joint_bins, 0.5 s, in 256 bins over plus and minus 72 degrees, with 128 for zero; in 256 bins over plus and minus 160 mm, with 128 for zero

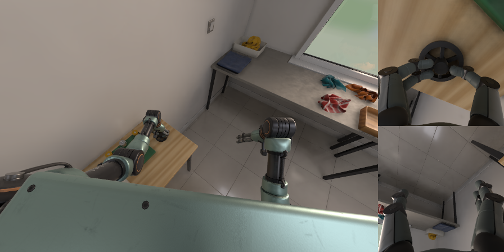R joints 0 7 127 1 -110 -89, 437 -284 263, 27 -11 -96, 1 99 -11, 126, tips 0 -75 146, 12 74 147, -12 74 147. L joints 25 3 50 2 -75 -94, 531 265 21, 0 1 -100, 4 100 0, 28, tips 0 24 130, 12 -21 130, -12 -21 131. Torso joints 895. Base. Camera 122 8 842, 53 6 -85, 12 -99 0

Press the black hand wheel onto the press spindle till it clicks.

128 128 128 128 128 128 255 128 128 128 128 128 128 128 128 128 129 128 125 128 130 128 13 128 123 126 128 133 127 128 133 126 128 128 128 128
